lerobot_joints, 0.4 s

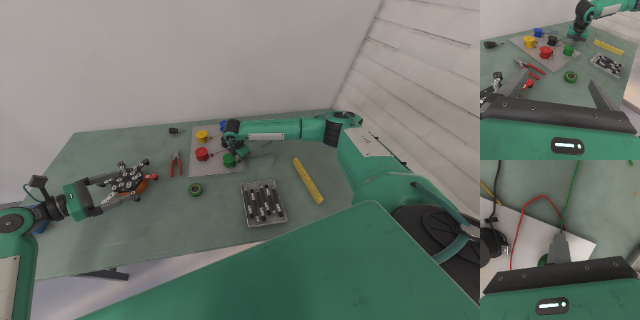R joints 72 35 -92 91 -116 86 130, 619 -212 24, 8 -21 -97, -94 -34 0, 0. L joints 1 36 8 118 96 -69 131, 511 249 189, 39 -87 -30, -91 -41 1, 110. Torso joints 655. Base. Head -20 50. Camera 127 -26 641, 60 -22 -77, -34 -94 0
{"right_j1.pos": 72.1, "right_j2.pos": 35.1, "right_j3.pos": -92.2, "right_j4.pos": 91.5, "right_j5.pos": -115.8, "right_j6.pos": 86.3, "right_j7.pos": 129.7, "right_grip.pos": 0, "left_j1.pos": 1.3, "left_j2.pos": 35.7, "left_j3.pos": 7.6, "left_j4.pos": 118.2, "left_j5.pos": 96.3, "left_j6.pos": -69.3, "left_j7.pos": 130.8, "left_grip.pos": 100, "t1.pos": 655.0, "forward.pos": 0.0, "left.pos": 0.0, "turn_left.pos": 0.0, "pan.pos": -19.8, "tilt.pos": 50.1}

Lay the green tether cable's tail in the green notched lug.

{"right_j1.pos": 72.9, "right_j2.pos": 35.7, "right_j3.pos": -91.4, "right_j4.pos": 92.6, "right_j5.pos": -115.0, "right_j6.pos": 87.2, "right_j7.pos": 129.7, "right_grip.pos": 0, "left_j1.pos": 1.3, "left_j2.pos": 35.7, "left_j3.pos": 7.6, "left_j4.pos": 118.2, "left_j5.pos": 96.3, "left_j6.pos": -69.3, "left_j7.pos": 130.8, "left_grip.pos": 100, "t1.pos": 655.0, "forward.pos": 0.0, "left.pos": 0.0, "turn_left.pos": 0.0, "pan.pos": -19.7, "tilt.pos": 50.1}
